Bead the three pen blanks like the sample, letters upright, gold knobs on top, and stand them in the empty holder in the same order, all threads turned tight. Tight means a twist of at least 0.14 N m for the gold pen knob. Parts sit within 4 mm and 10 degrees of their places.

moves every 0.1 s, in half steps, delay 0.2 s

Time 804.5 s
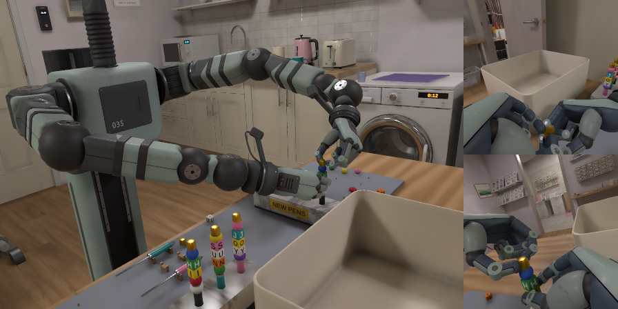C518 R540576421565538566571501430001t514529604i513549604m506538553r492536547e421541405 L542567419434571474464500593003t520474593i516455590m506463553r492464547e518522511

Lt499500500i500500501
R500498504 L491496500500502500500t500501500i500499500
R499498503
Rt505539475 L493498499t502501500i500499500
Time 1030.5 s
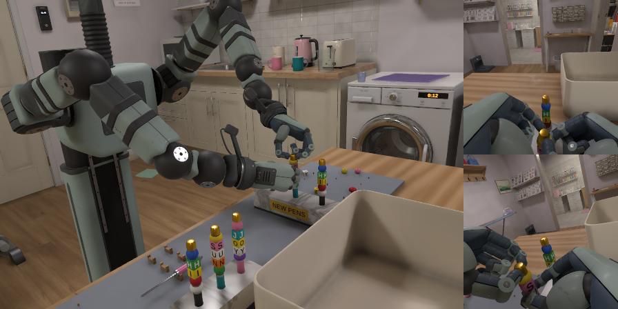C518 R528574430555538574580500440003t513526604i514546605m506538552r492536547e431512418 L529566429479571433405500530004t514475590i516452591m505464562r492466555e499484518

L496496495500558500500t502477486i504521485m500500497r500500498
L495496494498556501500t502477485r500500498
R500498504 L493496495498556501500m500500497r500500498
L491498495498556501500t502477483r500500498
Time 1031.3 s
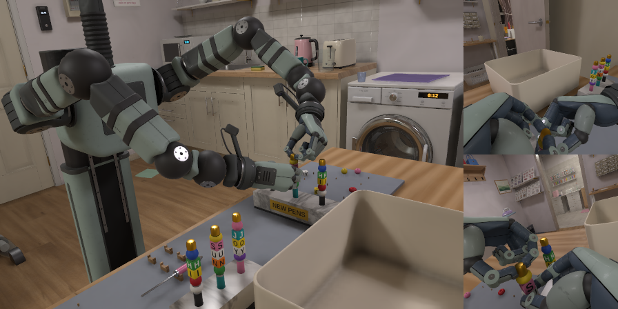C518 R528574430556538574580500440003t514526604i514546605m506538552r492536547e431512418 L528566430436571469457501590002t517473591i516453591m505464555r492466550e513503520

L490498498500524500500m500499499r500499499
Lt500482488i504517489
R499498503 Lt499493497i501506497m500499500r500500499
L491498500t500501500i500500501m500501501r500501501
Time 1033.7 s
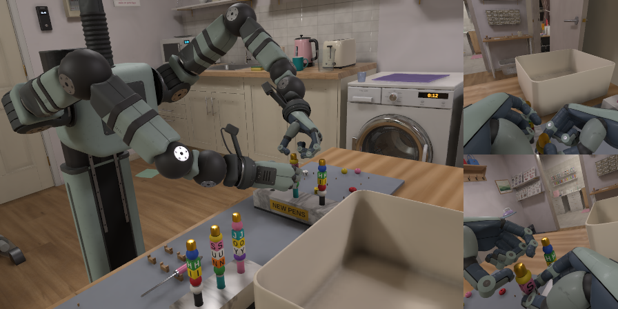C518 R528574431555538574580500440003t513527604i514546605m506538552r492536547e431512418 L529565430455570445422499562017t514481591i514440591m506464563r492466555e507491523

L492502502498438496500t500499500i499500500
L495500498499468498500t500498500i500502501
L499500498500488500500t501493498i501508498m500500499r500500499
R499498503 L500500500t500501500i500500501
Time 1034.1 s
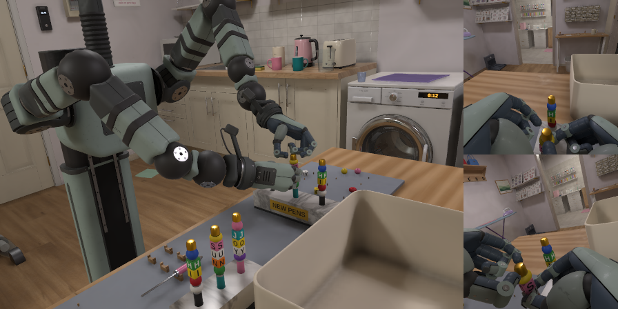C518 R528574430555538574580500440002t513527604i514546605m506538552r492536547e431512418 L529565430491570430401500513014t514479590i514442591m506464563r492466555e494481513

Lt500501500i500499500m500499500r500500501
Lt500503501r500500501
hold
hold
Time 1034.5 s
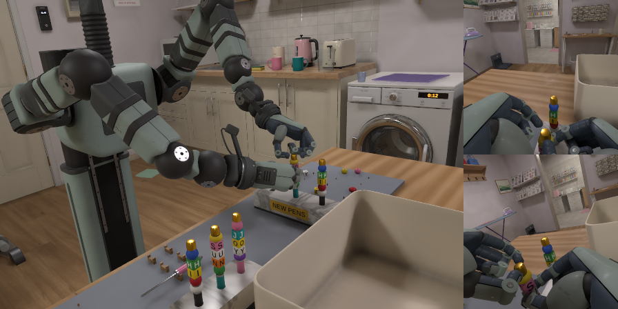C518 R528574430555538574580500440002t513527604i514546605m506538552r492536547e431512418 L529566430493571429401500510012t514478590i514443591m506464562r492466555e492481511

hold
Lt500498500i500502500
Lt500495500i500505500
Rt506540475
Li500505500
Li500505500
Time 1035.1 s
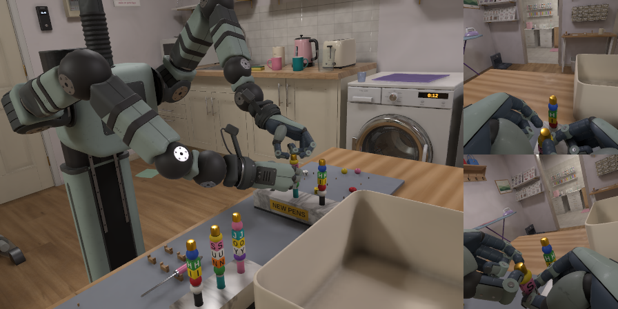C518 R528574430555538574580500440002t513527604i514546605m506538552r492536547e431512418 L529566430493571430401500510009t514476590i515445591m506463562r492466556e492481511

Lt500499500i500505500
Lt500498500i501505500
Lt500502500i500501500
Lt501492496i502508495m500500499r500500499
Lt502483489i503516488m500500497r500500497
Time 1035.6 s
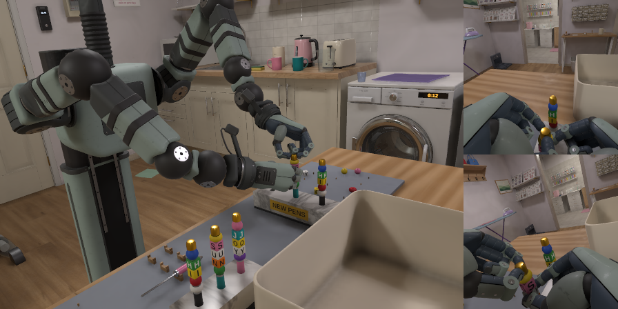C518 R528574430555538574580500440002t512528604i514547605m506538552r492536547e431512418 L529566430493571430401500510004t514473591i515451592m506463562r492466556e492481511

Lt503478485i505520484
Lt503479487m500500497
L496498502t503477486i504521484m500500497r500500498
Lr500500498
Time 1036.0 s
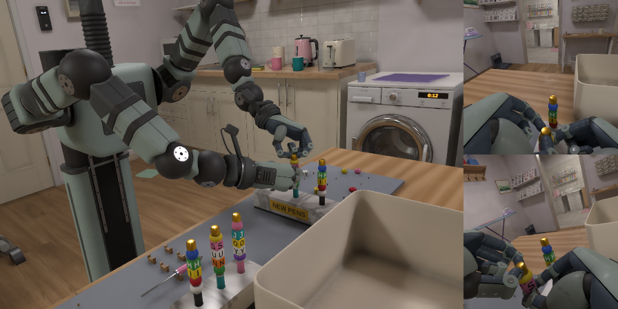C518 R528574430555538574580500440002t512528604i514547605m506538552r492536547e431512418 L529566430493571430401500510002t515472590i516452591m506463560r492466553e492481511

L498498501500504500500t503478485i505522483m500500497r500500498
L497500499500518500500r500500498
L499500498500532500500
L499500498501544502500t503478484m500500498r500500498
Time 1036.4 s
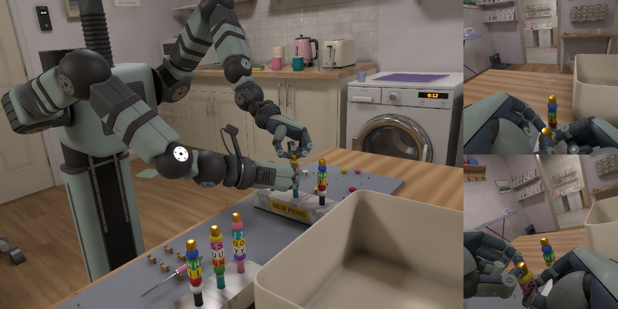C518 R528574430555538574580500440002t512528604i514547605m506538552r492536547e431512418 L529566430491571430401500513002t515472591i516452592m506463557r492466551e492481512

L498500496501552502500
R500498504 L497498495500558500500
L495498494498558501500t502477483i505521484m500499498r500499499
R500498504 L492498493498558501500
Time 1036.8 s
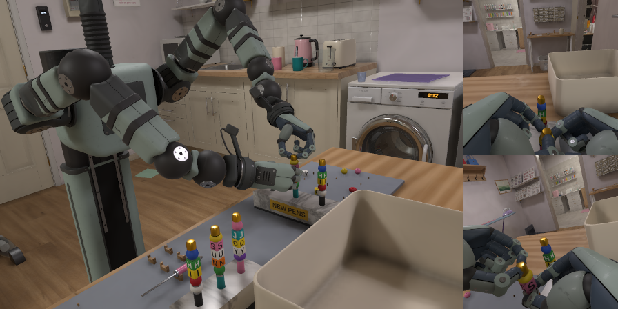C518 R528574430556538574580500440002t512528604i514547605m506538552r492536547e431512418 L529566430468571437410499544002t516472592i515452591m506463554r492466549e501485519

L490496494498558501500
L488496493498558501500
R502498504 L488496493498558501500t500476481i505520486r500499499
L488494493500558500500
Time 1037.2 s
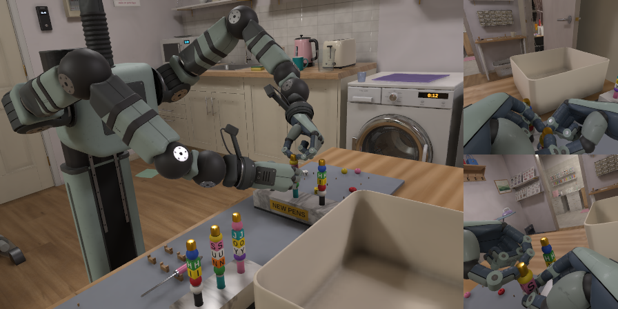C518 R528574430556538574580500440002t513527604i514547605m506538552r492536547e431512418 L529566430446571455436500577003t518473592i516453591m506462553r492465548e509493522

L488494493500556500500
L487494495500552500500
L487496495500540500500
L488498497500522500500
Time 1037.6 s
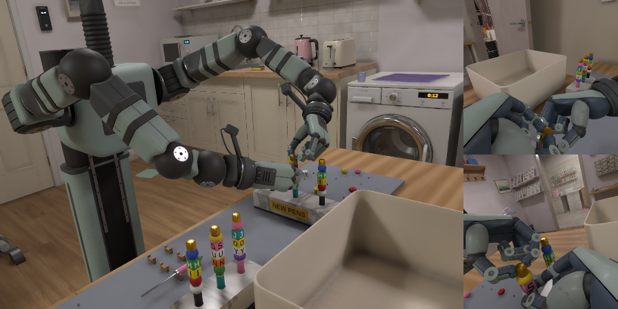C518 R528574430555538574580500440003t513526604i514546605m506538552r492536547e431512418 L528566430433571479471500596002t517472592i515453591m506462553r492464547e514507518

Lt499482488i503515490
L488496497t500494497i501505498
R501498502 L490496498501500502500t500501500i500500501
Li500499500
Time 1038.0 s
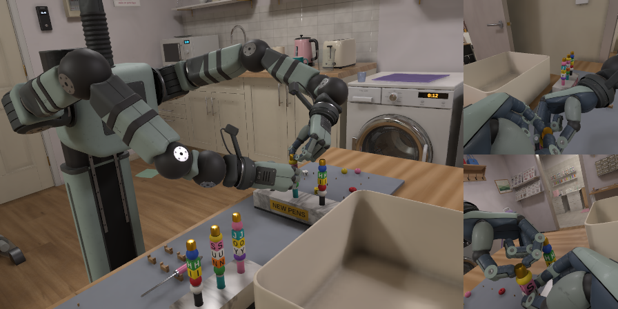C518 R528574430555538574580500440003t513526604i514546605m506538552r492536547e431512418 L528566430431571489484500599002t517472592i516453591m506462553r492464547e516516514

Lt500501500i500499500
Lt501501500i500499500
Lt501503500i500497500
Lt499507499i499493500m500501503r500501503
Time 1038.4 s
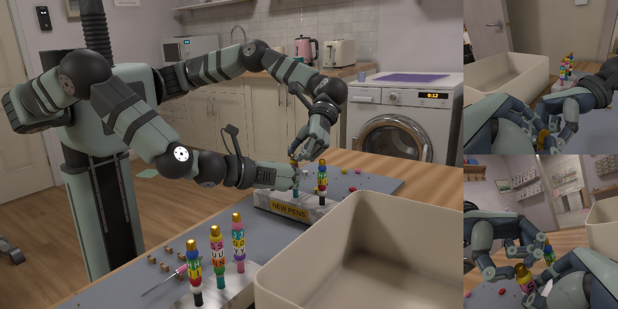C518 R528574430555538574580500440002t512527604i514546605m506538552r492536547e431512418 L527566430430571489485500599005t517474592i515451591m506462553r492464547e516516514

Lt498508499i499490500m500500505r500501504
Lt497506500m500500505r500500505
Lt497502499i499495500m500500505r500501505
Rt507540476 Lm500501504r500501504
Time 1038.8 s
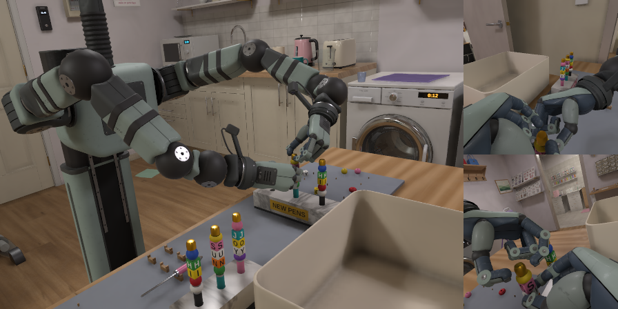C518 R529574431555538574580500440002t512527604i514546605m506538552r492536547e431512418 L527566430430571489485500599015t516481591i515443591m506462556r492465550e516516514

Lm500501504r500501503
L498500501
R496498500 L498498501500494500500
L498494501500472500500
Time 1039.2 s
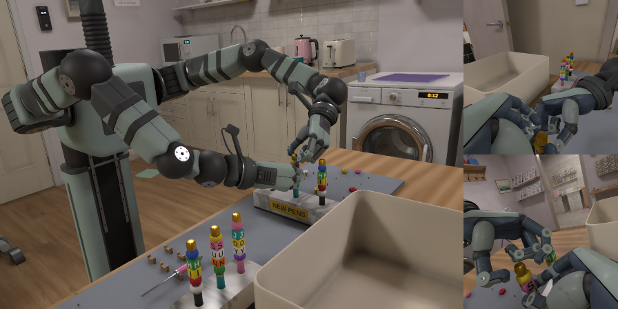C518 R529574431555538574580500440002t513527604i514547605m506538552r492536547e431512418 L527566430430571489484500599017t514481590i514440591m506463561r492466555e516516514

L497492504500448500500
L497492508499430498500
L495496509501420497500
L495498507502410499500
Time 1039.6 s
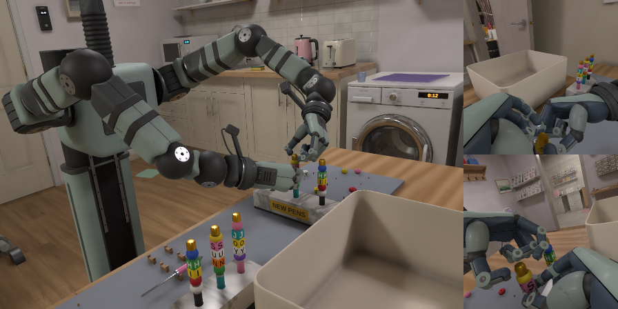C518 R528575430555538574580500440002t513527604i514547605m506538552r492536547e431512418 L528565429435570471459500591017t514481590i514440591m506463562r492466555e514506517

L494502505502398499500
L494504505502400499500t500497500i500503500
L493504503501416497500t500496499i500504499
L494504501501440497500t500500501i500501500
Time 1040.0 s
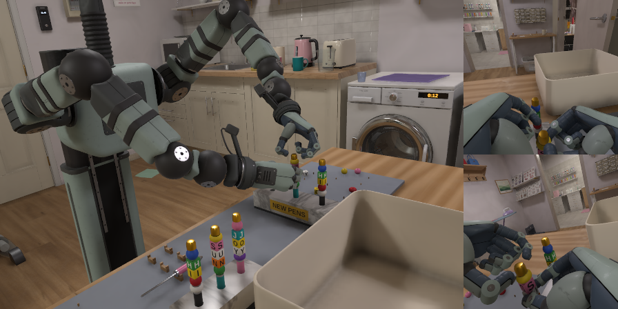C518 R528574431555538574580500440002t513527604i514547605m506538552r492536547e431512418 L529565430468571437411499545017t514481590i514440591m506463562r492466555e503486521

L496502500499470498500t500499500i500501500
Lt501492498i502508497m500500499r500500499
Lt500501500i500501500m500500501r500500501
Lt500500501
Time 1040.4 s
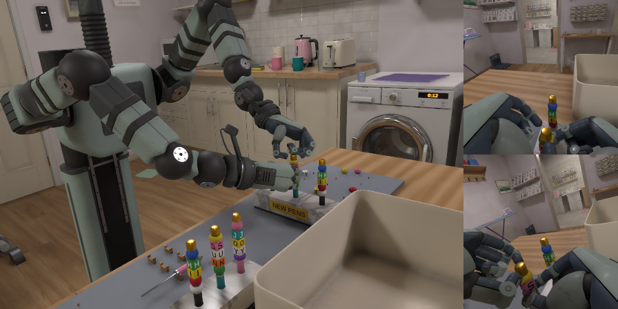C518 R528574430555537574580500440002t513527604i514547605m506538552r492536547e431512418 L529566430492571429401500511014t514479590i514443591m506463562r492466555e491480511

Lt500503501i499496502r500500501
hold
hold
L498498501
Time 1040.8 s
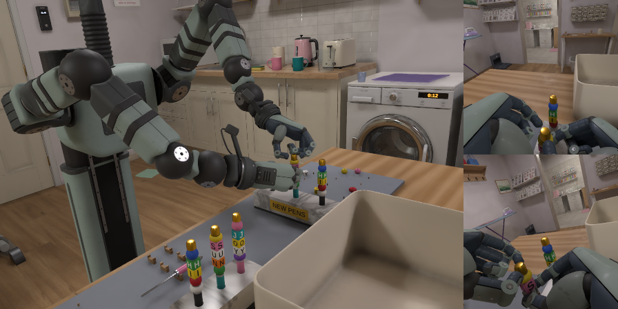C518 R528574430555538574580500440002t513527604i514547605m506538552r492536547e431512418 L529566430492571430401500511012t514478591i514444591m506463563r492466556e491481511

Lt500497500i500503500
Lt500495500i500505500
hold
Li501505500
Lt500498500i501505500
Li501505500
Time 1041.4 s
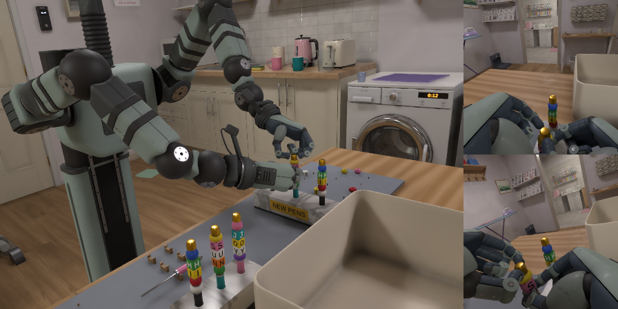C518 R528574430555538574580500440002t513527604i514547605m506538552r492536547e431512418 L529566430492571430401500511007t514474591i515447592m506463563r492466556e491481511

Rt508539476 Li500501500
Lt501494497i501507496m500500498r500500499
Lt502485491i503515489m500500497r500500497
Lt503482488i504518486
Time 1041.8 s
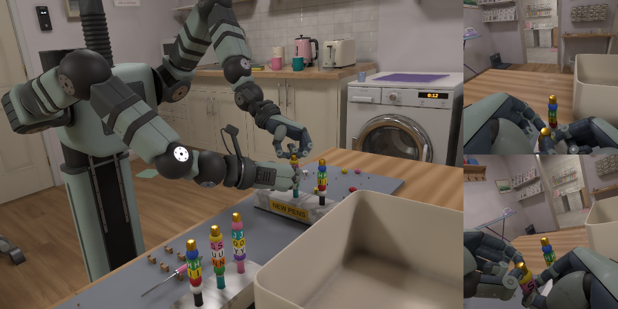C518 R528574430555538574580500440002t513527604i514547605m506538552r492536547e431512418 L529566430492571430401500511004t514473591i515451592m506463563r492466556e491481511

Lt502486492i503515490m500500497
Lt501489494i502513492m500500497r500500498
Lt502487493i503515491r500500498
Lt501487493m500500497r500500498
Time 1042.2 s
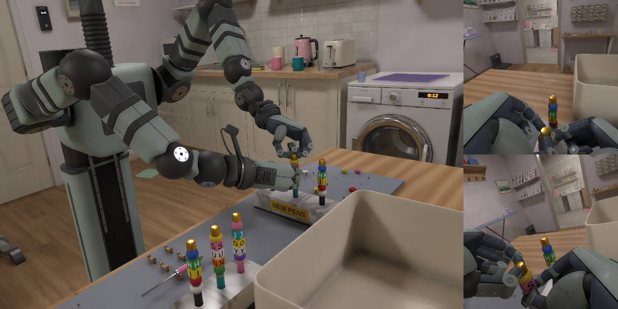C518 R528574430555538574580500440002t513527604i514547605m506538552r492536547e431512418 L529566430492571430401500511002t515472590i516451592m506463560r492466553e491481511

L497498499500506500500t500490495i501512493r500500498
L499500498500520500500t501489494i502513492m500500497r500500498
L499500498501536502500r500500498
L499500498501548502500t501490494i502512493m500500498r500500498
